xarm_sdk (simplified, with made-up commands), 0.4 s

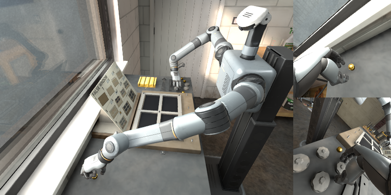R 354 -373 -19, 0 1 -100, -24 97 1, 54, tips 17 12 124, 27 82 124, 6 82 125, -13 40 67. L 720 474 26, 2 0 -100, -97 -26 -2, 33, tips 17 -22 123, 26 -72 125, 6 -71 125, -13 -40 67. Base. Camera 437 861 718, 12 -81 -57, -99 -13 -1
right.set_servo_cartesian([353.8, -373.0, -18.6, 179.3, 0.1, -166.1])
right.set_gripper_position(475)
right.move_thumb(16.5, 11.7, 123.5)
right.move_index(26.7, 81.5, 124.5)
right.move_middle(5.6, 82.3, 124.9)
right.move_ring(-13.1, 40.5, 66.5)
left.set_servo_cartesian([720.1, 474.5, 25.9, -178.7, -0.1, -74.9])
left.set_gripper_position(291)
left.move_thumb(17.1, -22.0, 123.4)
left.move_index(25.8, -71.6, 124.8)
left.move_middle(5.6, -71.3, 124.7)
left.move_ring(-13.1, -40.1, 66.8)
base.move(0.0, 0.0, 0.0)

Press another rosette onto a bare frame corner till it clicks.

right.set_servo_cartesian([353.7, -373.0, -19.0, 179.2, 0.1, -166.1])
right.set_gripper_position(374)
right.move_thumb(16.5, 16.7, 123.5)
right.move_index(26.5, 74.4, 124.5)
right.move_middle(5.6, 74.6, 124.9)
right.move_ring(-13.2, 40.5, 66.7)
left.set_servo_cartesian([720.1, 474.4, 25.9, -178.7, -0.1, -74.9])
left.move_thumb(17.0, -22.3, 123.1)
left.move_index(25.3, -71.1, 125.0)
left.move_middle(5.6, -72.0, 124.8)
left.move_ring(-12.8, -40.0, 67.3)
base.move(-0.2, 0.0, 0.0)
